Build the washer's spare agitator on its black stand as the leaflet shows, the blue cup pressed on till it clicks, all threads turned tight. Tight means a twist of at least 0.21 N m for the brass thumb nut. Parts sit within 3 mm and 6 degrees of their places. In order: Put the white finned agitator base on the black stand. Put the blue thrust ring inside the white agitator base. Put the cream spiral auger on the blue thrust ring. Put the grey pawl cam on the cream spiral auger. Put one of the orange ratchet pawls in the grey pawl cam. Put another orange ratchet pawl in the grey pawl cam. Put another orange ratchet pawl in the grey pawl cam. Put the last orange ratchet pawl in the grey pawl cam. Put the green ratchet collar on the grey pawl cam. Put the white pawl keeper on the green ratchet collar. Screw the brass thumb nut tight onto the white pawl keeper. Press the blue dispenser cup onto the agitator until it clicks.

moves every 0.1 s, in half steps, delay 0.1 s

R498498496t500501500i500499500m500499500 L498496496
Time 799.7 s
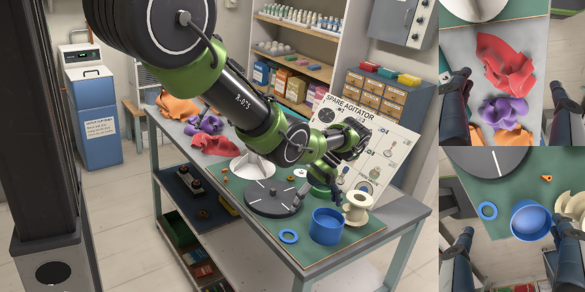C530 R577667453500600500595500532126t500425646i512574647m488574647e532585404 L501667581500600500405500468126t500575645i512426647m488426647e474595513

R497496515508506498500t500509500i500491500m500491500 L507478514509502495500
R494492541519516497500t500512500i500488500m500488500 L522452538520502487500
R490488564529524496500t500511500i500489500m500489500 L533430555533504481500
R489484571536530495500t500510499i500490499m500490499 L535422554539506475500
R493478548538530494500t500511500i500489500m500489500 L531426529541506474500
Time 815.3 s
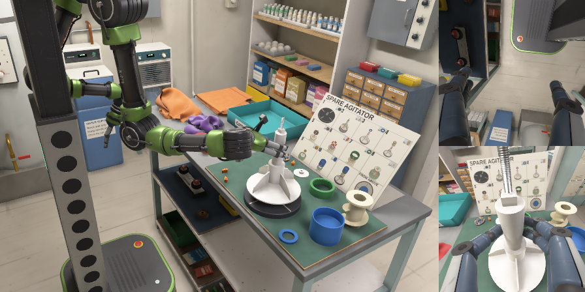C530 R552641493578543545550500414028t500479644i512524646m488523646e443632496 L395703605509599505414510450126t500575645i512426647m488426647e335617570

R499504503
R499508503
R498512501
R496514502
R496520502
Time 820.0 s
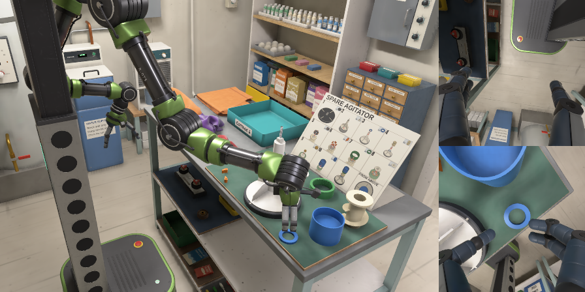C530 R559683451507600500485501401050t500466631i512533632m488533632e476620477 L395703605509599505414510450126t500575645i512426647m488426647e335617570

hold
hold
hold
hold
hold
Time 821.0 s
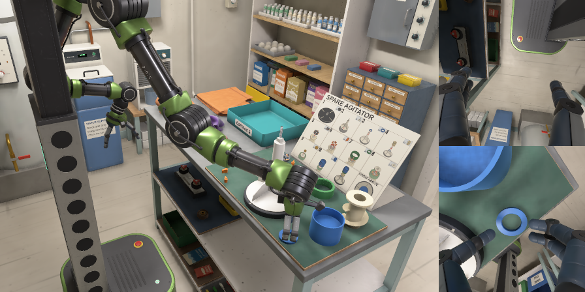C530 R559690449500600500480500402050t500466631i512533632m488533632e483615473 L395703605509599505414510450126t500575645i512426647m488426647e335617570

R496532502
hold
R498510501
hold
hold
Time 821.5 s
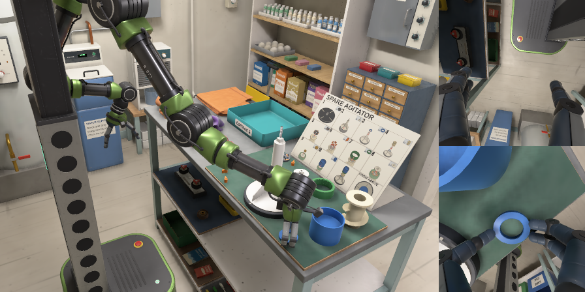C530 R559695449500600500480500402050t500466631i512533632m488533632e484614473 L395703605509599505414510450126t500575645i512426647m488426647e335617570

hold
Ri500495498m500495498
hold
Ri500500499
R496498502t500501500i500501500m500499500
Rt500504499i500499500m500498499
Rt500505499i500498500m500497499
hold
Rt500504499i500498499
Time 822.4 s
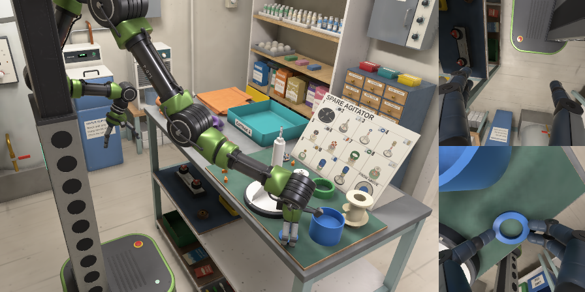C530 R559694449500600500480500402047t500467630i512532631m488530631e484614473 L395703605509599505414510450126t500575645i512426647m488426647e335617570

Ri500497499m500496499
Rt500505497i500495498m500494498
Rt500505498
Rt500505498i500494499m500494499
R498494501
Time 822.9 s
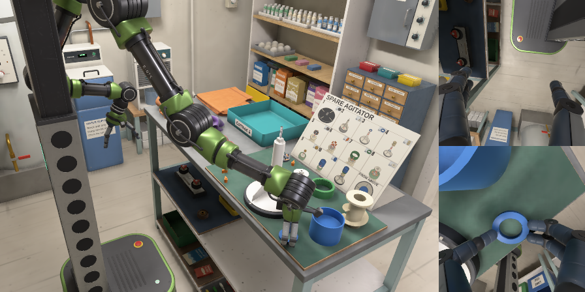C530 R559694449500600500480500402044t500470629i512531631m488529631e484614473 L395703605509599505414510450126t500575645i512426647m488426647e335617570

R493468504499500498500
R487436509498502496500i500495498m500494498
R473402518496506493500
R463378528496512488500
R459366543495520487500
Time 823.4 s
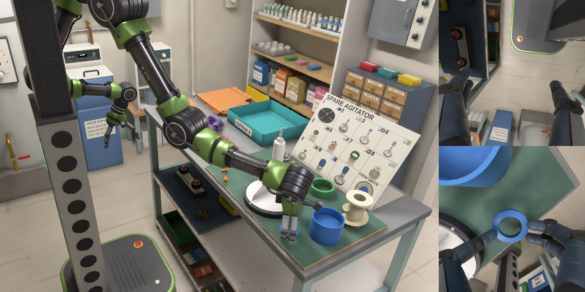C530 R558687450502600499479499402043t500469629i512530631m488528631e479618476 L395703605509599505414510450126t500575645i512426647m488426647e335617570

R466362556497530486500
R477364566500538487500
R486366570503544489500
R493366573507548492500
R495366574509550495500
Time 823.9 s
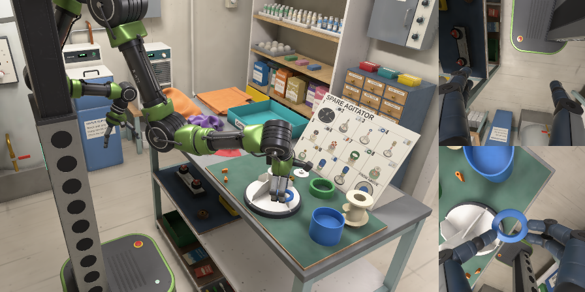C530 R553660460511599495460500408043t500469629i512530631m488528631e465626485 L395703605509599505414510450126t500575645i512426647m488426647e335617570

R495366574508550498500
R496368576510550502500
R496368576510550506500
R497374578510548511500
R501398589509540513500
